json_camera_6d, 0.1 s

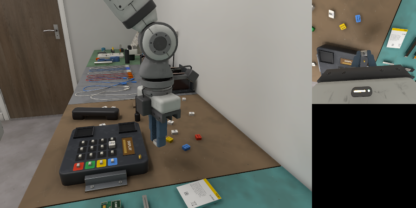R 4 83 471, 1 92 40, 51 34 -79, 19. Base. Camera 339, 0 -92 -40
{"arm": {"position": [0.004, 0.083, 0.471], "rotation": [0.859, -0.214, 0.465, 0.511, 0.338, -0.790], "gripper": 0.019}, "base": [0.000, 0.000, 0.000]}

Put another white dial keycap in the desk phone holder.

{"arm": {"position": [-0.061, 0.077, 0.478], "rotation": [0.912, -0.170, 0.373, 0.410, 0.360, -0.838], "gripper": 0.014}, "base": [0.000, 0.000, 0.000]}
